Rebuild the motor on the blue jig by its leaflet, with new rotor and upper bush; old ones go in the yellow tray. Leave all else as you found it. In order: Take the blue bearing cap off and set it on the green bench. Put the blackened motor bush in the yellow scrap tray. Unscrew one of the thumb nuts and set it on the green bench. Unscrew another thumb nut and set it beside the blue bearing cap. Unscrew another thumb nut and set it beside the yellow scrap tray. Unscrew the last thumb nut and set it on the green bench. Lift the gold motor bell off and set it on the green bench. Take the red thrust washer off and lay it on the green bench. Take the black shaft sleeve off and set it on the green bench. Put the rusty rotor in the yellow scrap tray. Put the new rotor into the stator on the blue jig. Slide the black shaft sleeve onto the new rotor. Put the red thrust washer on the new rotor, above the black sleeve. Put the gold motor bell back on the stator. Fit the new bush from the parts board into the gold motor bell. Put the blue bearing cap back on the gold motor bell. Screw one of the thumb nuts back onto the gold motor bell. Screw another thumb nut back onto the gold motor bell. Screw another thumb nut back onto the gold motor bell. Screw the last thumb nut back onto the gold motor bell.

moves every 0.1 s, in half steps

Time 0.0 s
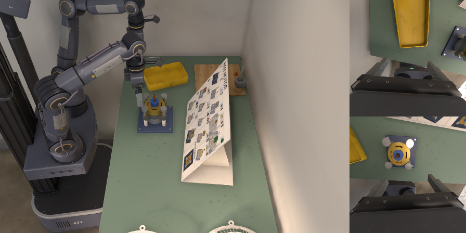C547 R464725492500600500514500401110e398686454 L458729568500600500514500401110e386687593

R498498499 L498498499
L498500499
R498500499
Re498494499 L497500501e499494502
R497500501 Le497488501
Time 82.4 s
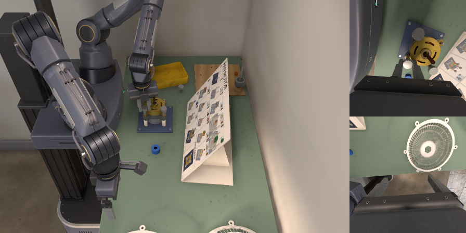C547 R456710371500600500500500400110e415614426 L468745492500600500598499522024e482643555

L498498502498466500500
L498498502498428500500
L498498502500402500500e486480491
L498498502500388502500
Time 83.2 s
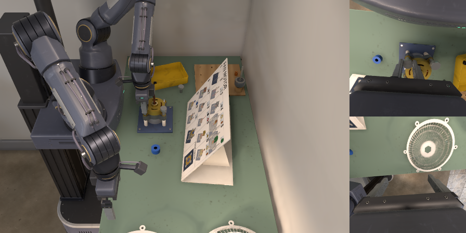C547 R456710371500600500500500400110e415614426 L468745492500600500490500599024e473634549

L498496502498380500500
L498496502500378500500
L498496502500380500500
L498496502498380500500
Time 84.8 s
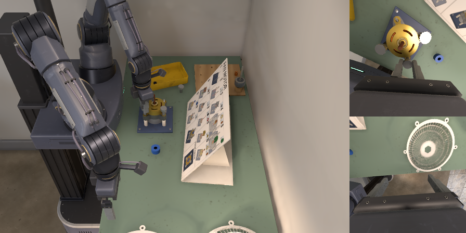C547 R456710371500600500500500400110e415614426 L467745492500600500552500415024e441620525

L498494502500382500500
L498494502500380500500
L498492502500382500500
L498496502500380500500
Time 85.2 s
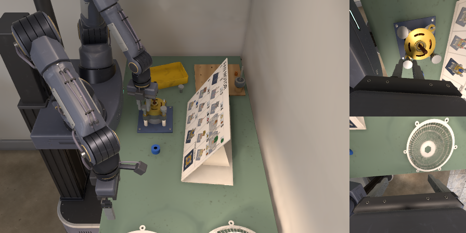C547 R456710371500600500500500400110e415614426 L467744492500600500599500489024e432620518

L499500504500380500500
L499500504500388500500
L497498504500420500500
L498498502500456500500
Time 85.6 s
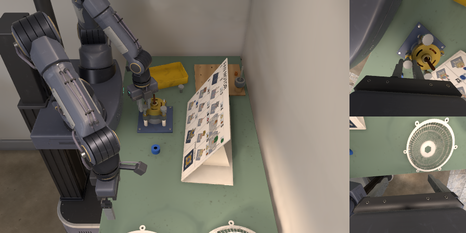C547 R456710371500600500500500400110e415614426 L467744492500600499583500555024e424623511

L498500502500482500500
hold
L500500502500500500500
hold
L498496502
L498482502500506500500
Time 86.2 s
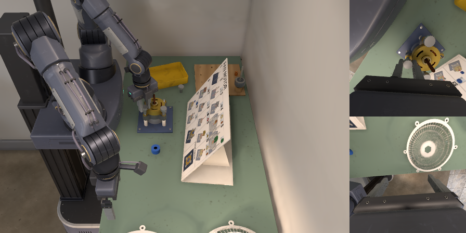C547 R456710371500600500500500400110e415614426 L467744492500600500581500559024e423623510

L500468502500516498500
L503458496500542498500
L508454489500568500500
L522472480500590500500
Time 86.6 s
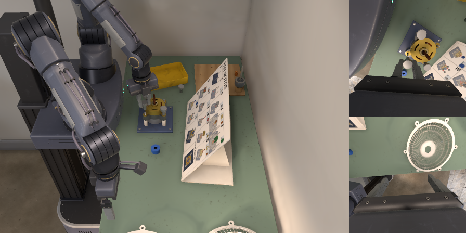C547 R456710371500600500500500400110e415614426 L468736490500600500594500533024e422619516

L533494470500604500500
L534514466500606500500
L532524466500608500500
L534528466500610500500
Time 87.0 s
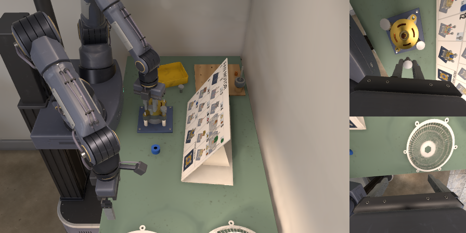C547 R456710371500600500500500400110e415614426 L476738483500600500589500455024e435621517

L533528468498608500500
L531528468498608500500
L531528468498608500500
L531528468500606500500
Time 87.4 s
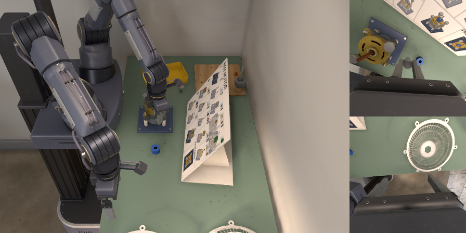C547 R456710371500600500500500400110e415614426 L483744476500600500528500404024e449628517

L531530468500610498500
L529532469498610498500
L526536473498608500500
L521542478500600500500
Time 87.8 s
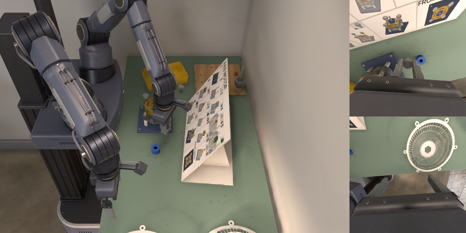C547 R456710371500600500500500400110e415614426 L490751469500600500449500414024e462637517

L516546483500590500500
L510548490498566500500
L505544497498536498500
L500534500500514498500
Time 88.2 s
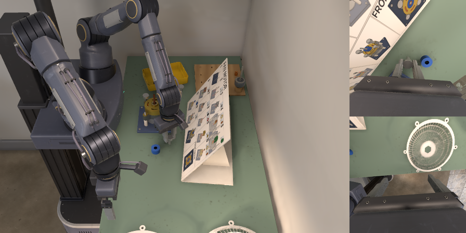C547 R456710371500600500500500400110e415614426 L493762466500600500414500449024e470646515

L498520500500504500500
L498508502
hold
hold
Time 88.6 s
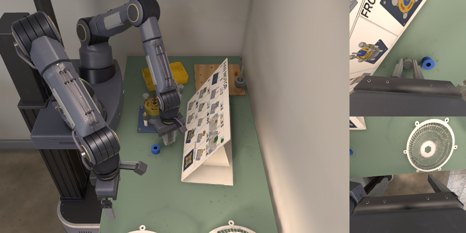C547 R456710371500600500500500400110e415614426 L493765466500600500413500451024e471648514

L500500502500500500511
hold
hold
L498500502
hold
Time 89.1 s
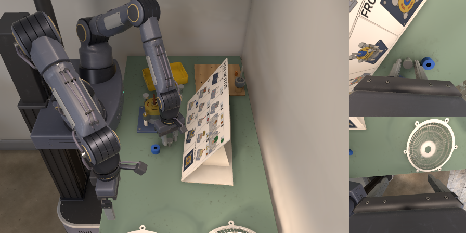C547 R456710371500600500500500400110e415614426 L493765466500600500413500451035e471648514

hold
hold
hold
L500480502500506500500
L498458502500518498500
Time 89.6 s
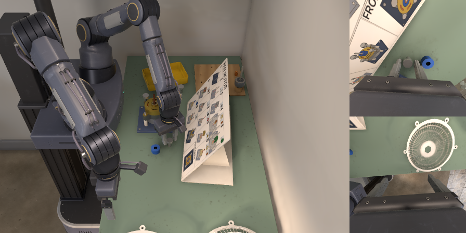C547 R456710371500600500500500400110e415614426 L493762465500600500411500454035e471647515

L498428502500548498500
L497406504500578500500
L496396507500598500500
L493396513500612500500
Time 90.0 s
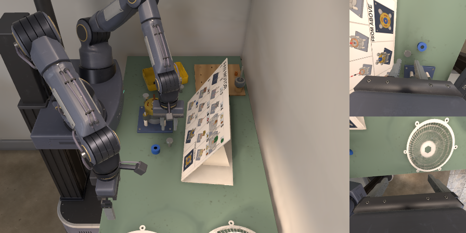C547 R456710371500600500500500400110e415614426 L492742466500600499401501513035e471639525

L479416534502612500500
L465438558502614500500
L455460581500616500500
L448480591500614500500
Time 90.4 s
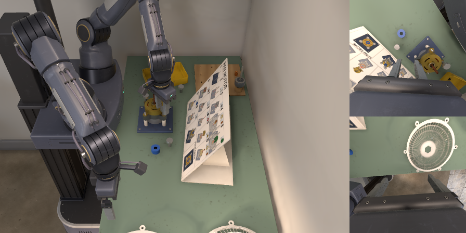C547 R456710371500600500500500400110e415614426 L485730480500600500445501583035e470632543

L446488595500616500500
L446490593502614500500
L446490595502616500500
L448496591502614500500
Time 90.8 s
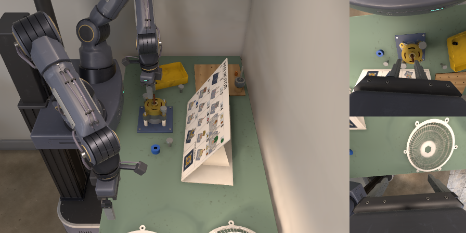C547 R456710371500600500500500400110e415614426 L474728500501600500528500596035e467628563

L455518581500614500500
L464542564500612502500
L478562538502596502500
L489570514502572500500
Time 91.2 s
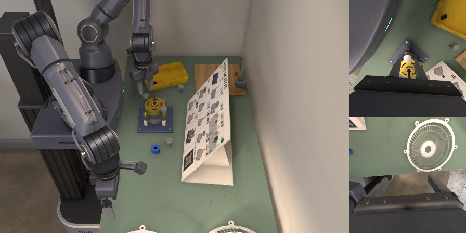C547 R456710371500600500500500400110e415614426 L468739511500600500586500551035e469632574

L495556503500540500500
L496538501500518500500e529528490
L498516502e515516495
L498504502
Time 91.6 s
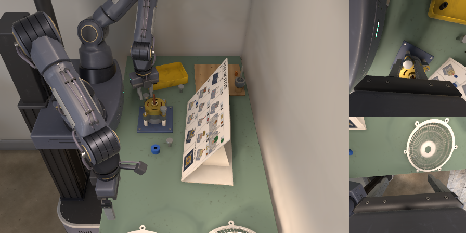C547 R456710371500600500500500400110e415614426 L468746511500600500592500539035e476638571

hold
hold
L500498502500500500465
hold
L498500502
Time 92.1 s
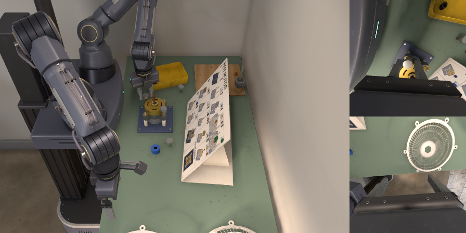C547 R456710371500600500500500400110e415614426 L468746511500600500592500539035e476638571

L498500502
hold
hold
hold
hold
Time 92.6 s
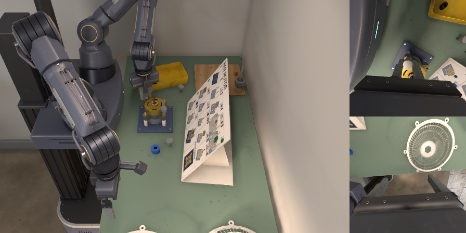C547 R456710371500600500500500400110e415614426 L468746511500600500592500539024e476638571

L498498502498464500500
L498498502498426500500
L498498502500402500500
L498498502500388500500
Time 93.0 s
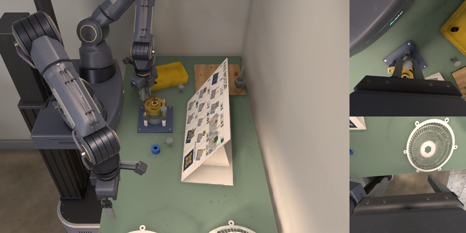C547 R456710371500600500500500400110e415614426 L468746511500600500557500582024e473635569

L498498502500382500500
L498498502500380500500
L498498502500382500500
L498498502500378500500
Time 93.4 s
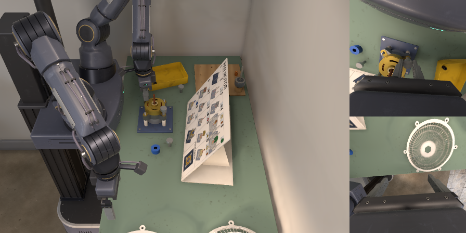C547 R456710371500600500500500400110e415614426 L468746511500600500472500596024e468629563

L498498502500380500500
L498498502500380500500
L498498502500382500500
L498498502500380500500
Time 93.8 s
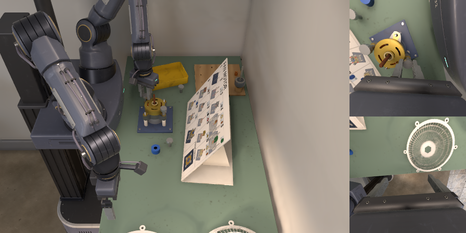C547 R456710371500600500500500400110e415614426 L468746511500600500407500537024e462624557

L498498502500380500500
L498498502500382500500
L498498502500380500500
L498498502500382500500
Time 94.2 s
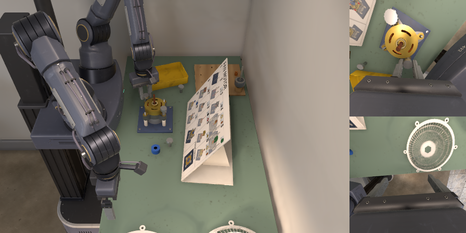C547 R456710371500600500500500400110e415614426 L468746511500600500412500452024e456620551

L498498502500380500500
L498498502500378500500
L498498502500378500500
L498498502500380500500
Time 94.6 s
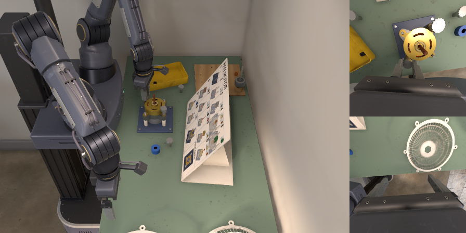C547 R456710371500600500500500400110e415614426 L468746511500600500484500401024e450618543

L498498502500382500500
L498498502500380500500
L498498502500380500500
L498498502500382500500
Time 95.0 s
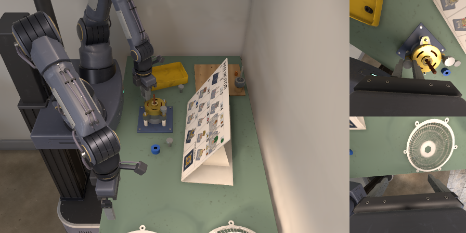C547 R456710371500600500500500400110e415614426 L468745511500600500567500426024e443617536

L498498502500380500500
L498498502500382500500
L498498502500380500500
L498498502500382500500
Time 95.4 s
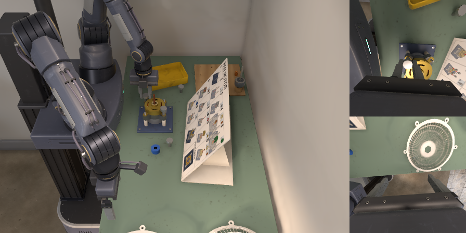C547 R456710371500600500500500400110e415614426 L468745511500600500600500507024e436617527

L498498502500382500500e471506463
L498498502500388500510
L498498502500420500509
L498498502500454500500
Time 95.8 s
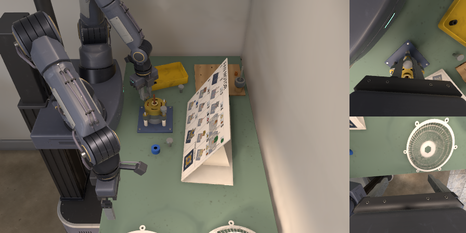C547 R456710371500600500500500400110e415614426 L468745511500600500572500570024e430618520

L498498502500482500500
hold
hold
hold
hold
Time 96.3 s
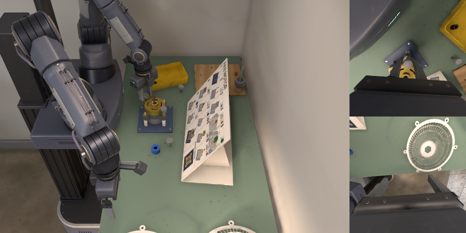C547 R456710371500600500500500400110e415614426 L468745511500600500569500573033e429619519

L500500502500536500500
L500500502500572500500
L500500502500596500500
L498500502500612500500
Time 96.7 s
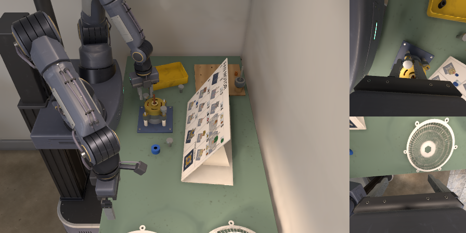C547 R456710371500600500500500400110e415614426 L468746511500600500597500525033e433618524

L498498502500620500500
L497498504500620500500
L500498502500620500500
L500500502500620500500
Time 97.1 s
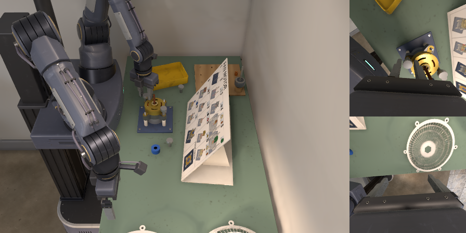C547 R456710371500600500500500400110e415614426 L468745511500600500580500440033e440616532

L498500502500618500500
L498500502500618500500
L498498502500620500500
L500498502500620500500
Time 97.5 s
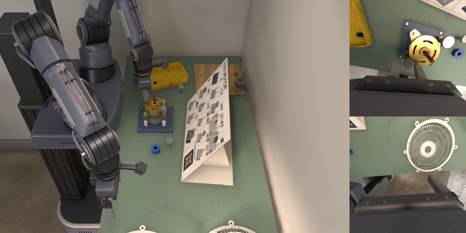C547 R456710371500600500500500400110e415614426 L468745511500600500503500400033e446617539

L497498504500620500500
L498500502500620500500e534512542
L498500502500618500500
L500498502500620500500
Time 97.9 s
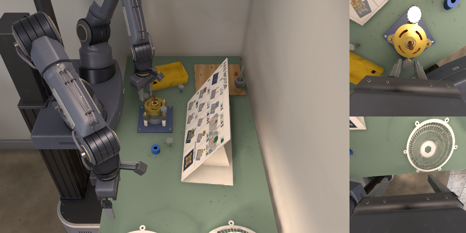C547 R456710371500600500500500400110e415614426 L468745511500600500423500436033e453619548

L498498502500618500500
L498500502500618500500
L497500504500618500500
L500500502500616500500
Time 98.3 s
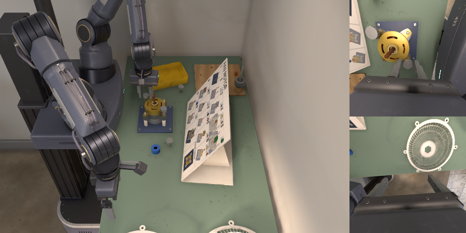C547 R456710371500600500500500400110e415614426 L468745511500600500402500520033e460622555

L498500502500616500500
L498500502500618500500
L497498504500618500500
L498498502500620500500
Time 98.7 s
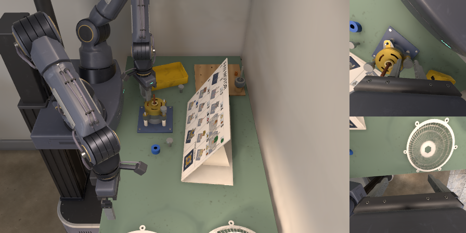C547 R456710371500600500500500400110e415614426 L468745511500600500454500589033e466627561

L498500502500618500500
L498500502498620500500
L497500504498620500500
L497500504500620500500
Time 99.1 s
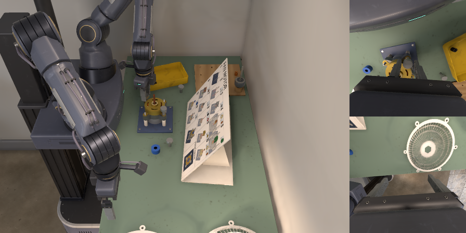C547 R456710371500600500500500400110e415614426 L468745511500600500541500591033e471632567

L498498502500620498500
L498498500500610500467
L498500502500582500500
L500500502500544500500
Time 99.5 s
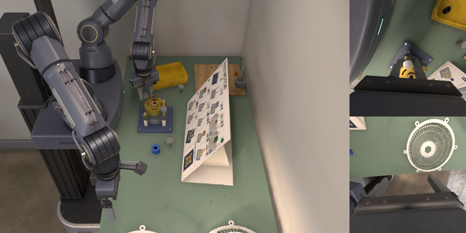C547 R456710371500600500500500400110e415614426 L468745511500600500590500543033e475637571

L498500502500520500500
L498500502
hold
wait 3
L498500502500464500500
